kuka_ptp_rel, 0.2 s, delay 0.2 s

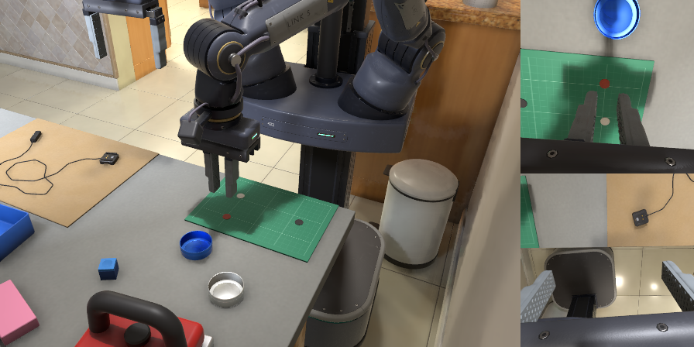R joints -7 21 4 78 -21 85 14, 485 -224 1072, 0 0 -100, 0 -100 0, 110. L joints -24 58 2 57 -21 74 29, 578 -12 919, 0 0 -100, -7 -100 0, 20. Torso joints 469. Camera 1107 261 1356, -76 -30 -57, -37 93 0

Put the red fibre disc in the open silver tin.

L: PTP_REL {A1 0.40, A2 0.35, A3 -0.19, A4 1.74, A5 -0.17, A6 -2.13, A7 0.25}
